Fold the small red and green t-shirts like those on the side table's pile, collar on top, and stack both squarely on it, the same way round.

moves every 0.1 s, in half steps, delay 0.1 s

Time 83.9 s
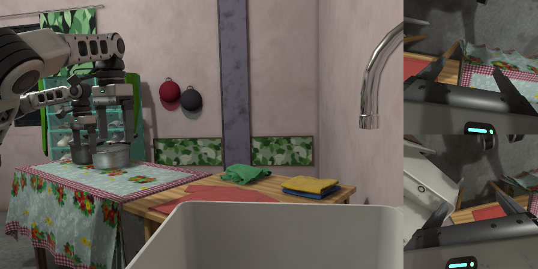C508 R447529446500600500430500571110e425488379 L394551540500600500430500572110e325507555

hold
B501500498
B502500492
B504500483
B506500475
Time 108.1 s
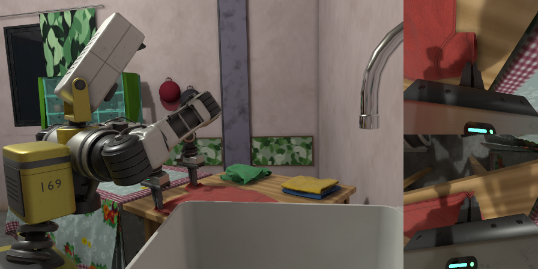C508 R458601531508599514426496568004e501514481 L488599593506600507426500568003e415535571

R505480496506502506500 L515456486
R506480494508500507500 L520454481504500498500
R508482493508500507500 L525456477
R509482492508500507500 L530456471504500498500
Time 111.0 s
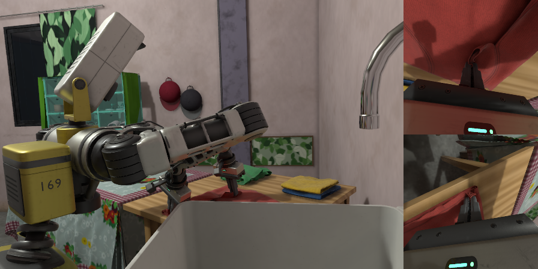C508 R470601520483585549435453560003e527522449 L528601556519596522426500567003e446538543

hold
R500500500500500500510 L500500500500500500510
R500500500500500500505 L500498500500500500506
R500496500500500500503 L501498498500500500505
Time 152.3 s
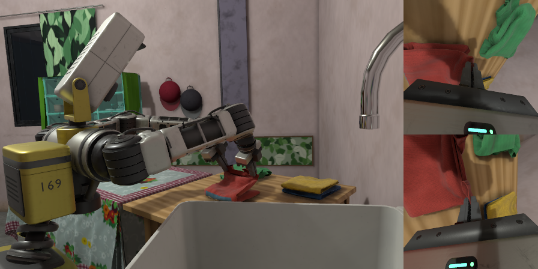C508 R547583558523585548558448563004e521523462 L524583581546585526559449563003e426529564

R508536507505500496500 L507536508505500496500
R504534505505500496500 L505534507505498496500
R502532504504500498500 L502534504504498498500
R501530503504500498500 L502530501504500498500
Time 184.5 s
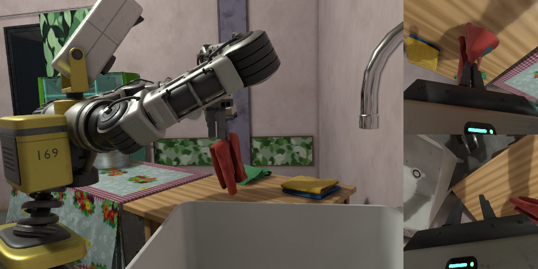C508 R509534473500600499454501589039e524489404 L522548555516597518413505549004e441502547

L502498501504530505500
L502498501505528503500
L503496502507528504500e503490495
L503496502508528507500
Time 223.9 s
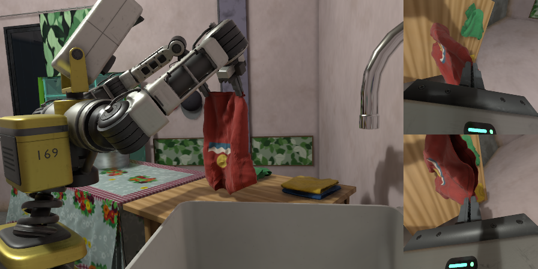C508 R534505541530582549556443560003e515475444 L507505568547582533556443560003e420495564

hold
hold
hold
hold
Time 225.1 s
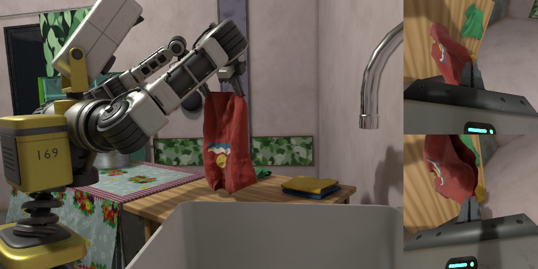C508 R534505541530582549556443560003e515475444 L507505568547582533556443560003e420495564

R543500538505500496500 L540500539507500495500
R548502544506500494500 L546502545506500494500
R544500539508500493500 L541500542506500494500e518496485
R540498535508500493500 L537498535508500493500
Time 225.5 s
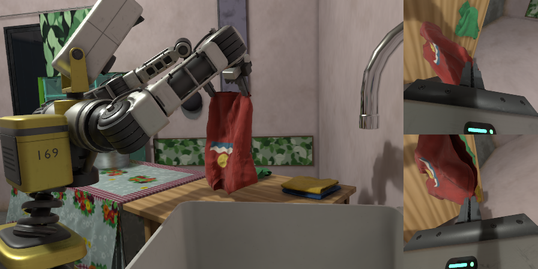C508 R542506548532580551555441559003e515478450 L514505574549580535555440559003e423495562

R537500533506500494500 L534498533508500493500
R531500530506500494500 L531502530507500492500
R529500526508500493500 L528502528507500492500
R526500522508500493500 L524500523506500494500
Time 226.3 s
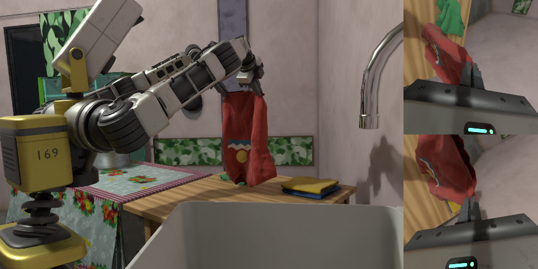C508 R555506559538572558550431552003e513484460 L526506586556571543549430552003e430496557

R509502508507500495500 L511502509506502494500
R507502504507500495500 L509502505506502494500
R503502502506500494500 L502504504506500494500
R501506498 L498506499
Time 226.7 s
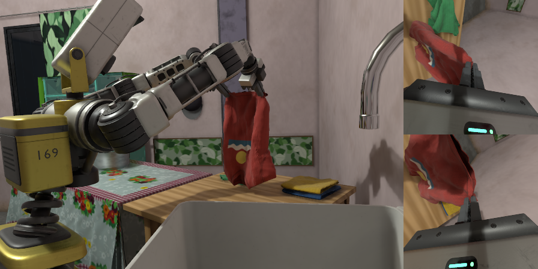C508 R557506561541567562547426549003e515485459 L528506588559567545547426549003e430498557

R499510495500500500500 L496510495500500500500
R492516491498500503500 L492518491498500503500
R487524486496500502500 L487524486498500503500
R485528482496500502500 L482528483498500503500
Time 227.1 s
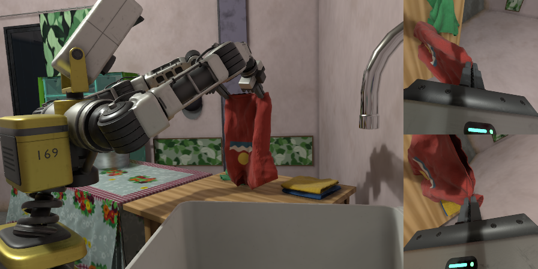C508 R557508560542567562547426548003e516485457 L528508587559566545546426548003e428499560

R481530480 L481530480496500502500
R480532479499500502500e508490474 L481534480
R480532479496500502500 L480534479496500502500e481510517
R478532478495500504500 L478532478495500504500
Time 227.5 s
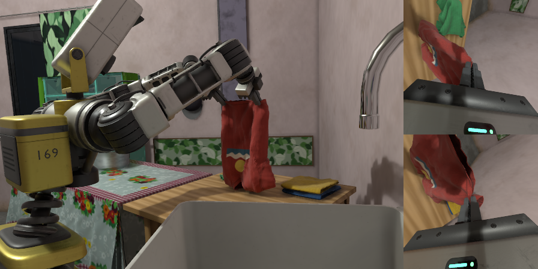C508 R553515556541568561548427550003e518484451 L524515583558568544547427550003e424503564

R477534475494500506500 L477530475494500506500
R477536473493500508500 L477536473494500506500
R475536472492500507500 L475536472494500506500
R471536470493500505500 L471538470494500506500
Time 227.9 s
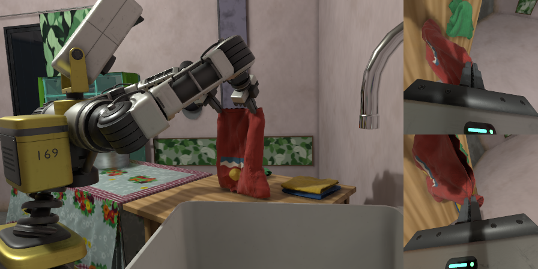C508 R548522550538572558551431552003e520483447 L519522578556572542550431552003e420505567

R468538468494500506500 L468538468492500507500
R467540465494500506500 L467540465492500507500
R467540465494500506500 L467540465494500506500
R467540465493500508500 L467542465494500506500
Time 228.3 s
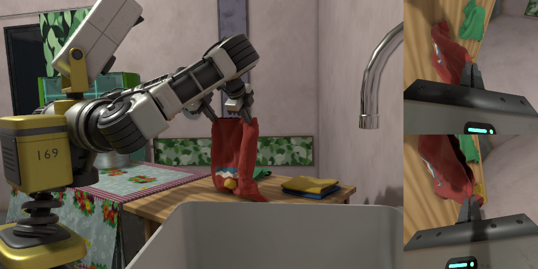C508 R541531543535576554553436556003e521483441 L512531571552576538553436556003e417509569

R467540465492500507500 L467540465493500508500e483510509
R467540465492500507500 L467540465493500508500
R469540466494500506500 L469540466493500508500
R469540466494500506500e504498486 L471540467492500507500
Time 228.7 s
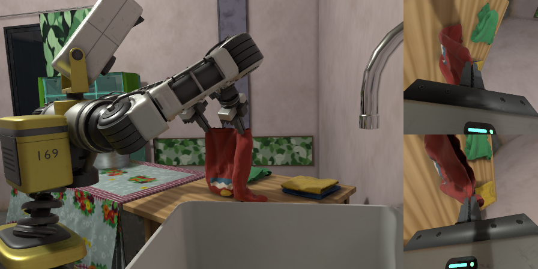C508 R534539536531581550556442559003e523484437 L505539563549580535556441558003e413512572

R469542466492500507500e503498488 L470540469493500505500
R468540468493500508500e504502489 L468540468494500506500
R471542467493500508500 L469540466493500508500
R471540467494500506500 L469540466493500508500
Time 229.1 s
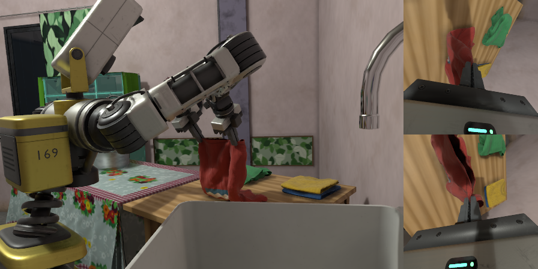C508 R526549528527585546559448561003e524484433 L497549555545584530558447561003e410516573

R469540466493500505500 L469542466492500507500
R468540468492500507500 L471542467492500507500
R470542469492500507500 L471540467493500508500
R471542467493500508500 L470540469494500506500
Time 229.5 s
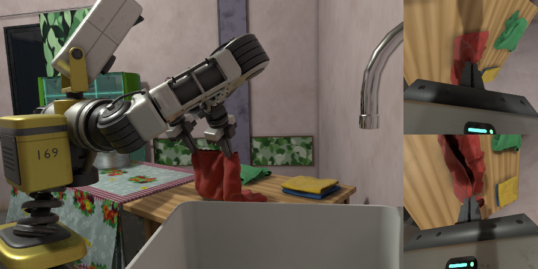C508 R520557521524587542561453564003e525485432 L491557549541587526561453564003e409520574

R471540467493500508500 L470540469494500506500
R471538470493500508500 L471540470492500507500
R473540471493500505500e501504503 L473538471492500507500
R473540471493500505500e502506504 L473538471494500506500
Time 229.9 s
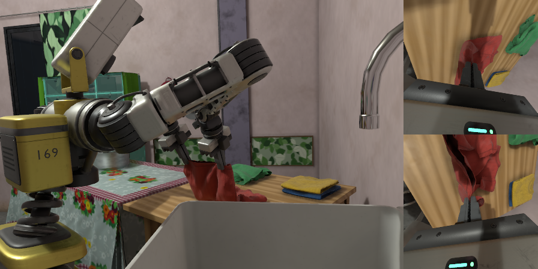C508 R514566514519591538563459566003e526488431 L485566542537590522563458566003e408524574

R472538472494500506500e510522499 L473538471494500506500
R473540471494500506500e515534495 L475540472494500506500
R475540472495500504500e514532496 L475542472494500506500
R474538473495500504500e509524501 L475540472495502504500
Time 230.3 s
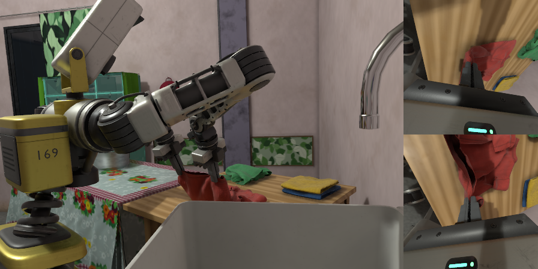C508 R508575508515593534565465567003e528492431 L479574536533593518564464568003e407529574

R474538473495500504500e507520504 L475538472495502504500
R474540473495500504500e506520506 L474538473494500506500
R476538474494500506500e509528501 L476538474494500506500
R477536475494498506500e511538497 L477536475495500504500
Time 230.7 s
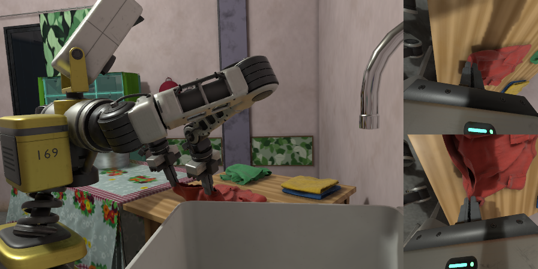C508 R502583502513594531566469568003e530497432 L473583530530594515566469569003e406533573

R481534477495500504500e508534498 L479534476495500504500
R480532479495500504500 L480532479494500506500
R481528480495500504500 L480530482494500506500e500512496
R485526482 L485526482496500502500
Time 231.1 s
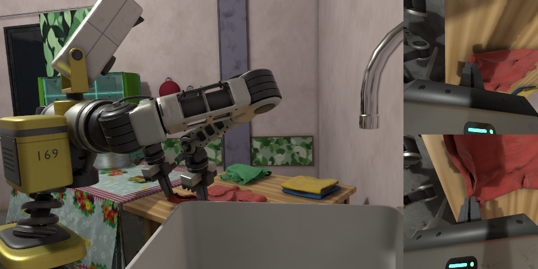C508 R498591497509596527567474570003e531504432 L468591525526596511567473570003e406538572

R486526485499500502500 L487524483
R486524485 L486522485
R486520488e504528498 L486520488
R488518489e506530494 L488518489
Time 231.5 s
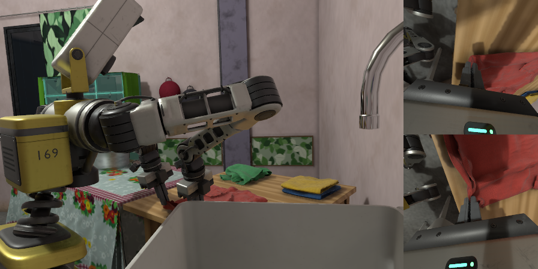C508 R494596494508596526567476570003e532508432 L465596521526596510567475570003e405541572

R490516490e503528495 L492516491
R495510493 L494510494
hold
L500500500
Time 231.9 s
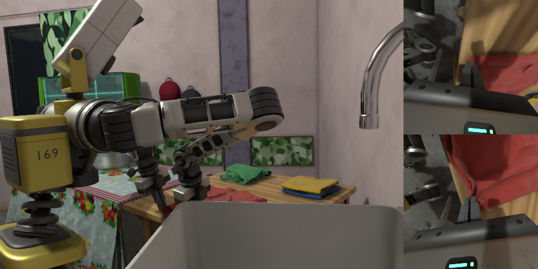C508 R492599492508596526567475570003e533514431 L463599519526596510567475570003e405543571

hold
hold
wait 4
R502502492495500504500 L500502500495500504500
R502504485492500507500 L500504500492500507500
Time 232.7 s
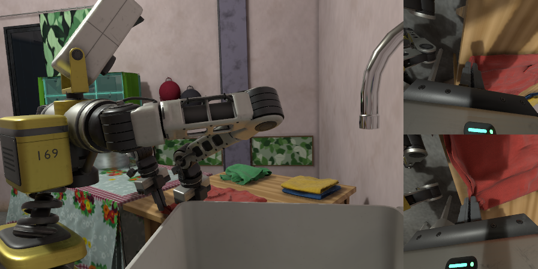C508 R492599491508596526567476570003e533513431 L463599519525596509567476570003e405543571

R503504483491500508500 L500504500491498508500
R504504486491500508500 L500502500490498510500
R504504489490500510500 L500502500490500510500
R502502492491500508510 L502502501491500508510
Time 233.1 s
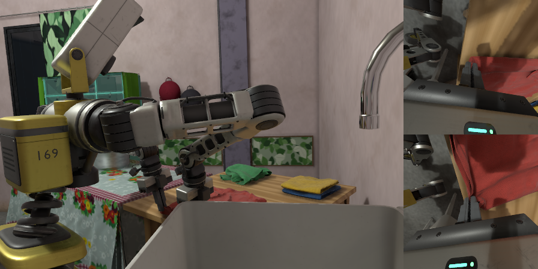C508 R493600488502598519568485572003e533513429 L463600519518598503568485572003e405543571

R500500496494500506507 L500500500494500503506
L500500500497500501500
R500500500498500499497
hold
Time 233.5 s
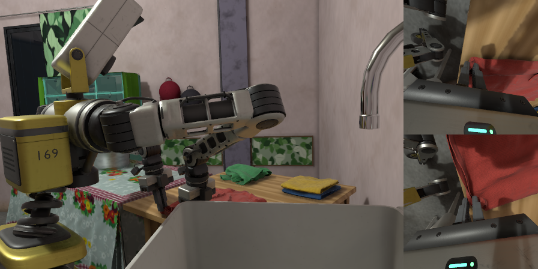C508 R493600487498599516569490572004e533512428 L463600519516599499568490573009e404543571

R499500502500500500506
hold
hold
R501500498500500500497
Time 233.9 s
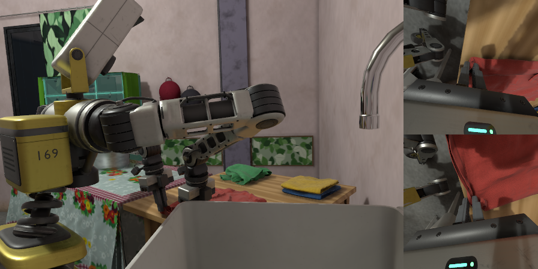C508 R493600488498599515569490572009e533512429 L463600519516599499568490572009e404543571

hold
R500500500500500500505
hold
hold
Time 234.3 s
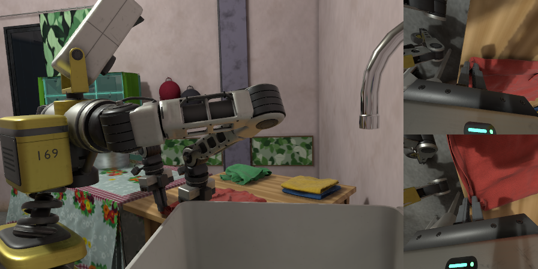C508 R493600488498599515569490572009e533512428 L463600519516599499568490572009e404543571

hold
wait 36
R500500500500500500508 L500500500500500500508
hold
hold
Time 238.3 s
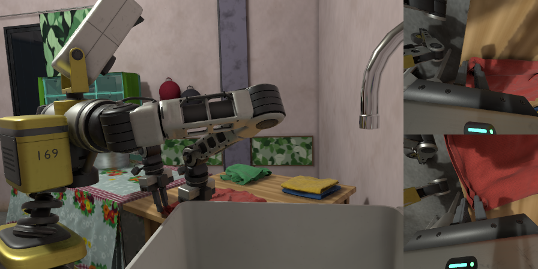C508 R493600488498599515569490572017e533512428 L463600519516599499568490572017e404543571

hold
R498500499
R496500495498500503500 L496500495498500503500
R492500491495500504500 L490502490494500506500
R486500485494500506500 L486502485494500506500
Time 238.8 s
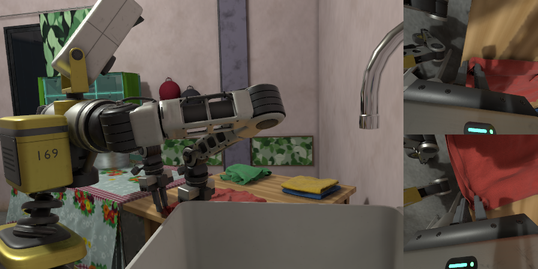C508 R492600487497599514569492572017e533512428 L463600518514599498568492573017e404543571

R481500480493498505500 L482500483494500506500
R485500482493500505500 L484500484494500506500
R488498489494500506504 L489498487494500506504
R494488494 L493488492495500504500
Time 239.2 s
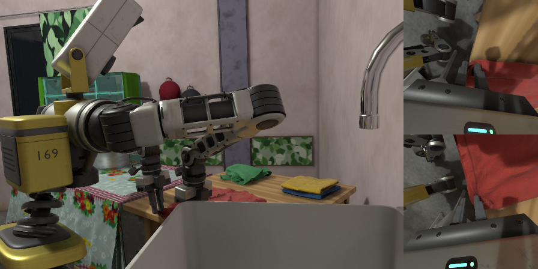C508 R489600483493599509569498572017e533512428 L459600515510599493569498573019e404544571

R500476500499500502506e498480496 L498474499499500502504
R502462504 L499460502500500500500
R502452504500500500504 L500450500500500500503
R502450504 L500452500
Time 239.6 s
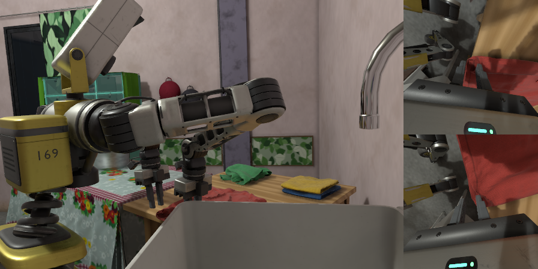C508 R489594483492599508569500573029e533509427 L459594515509599492569500573028e405542572

R504458505500498500500 L501460498500498500500
R506470506499486497500 L502472501500486500500
R509480505499474495500 L503482502500474500500e502486504
R509484505499470495500 L504486505500470500500
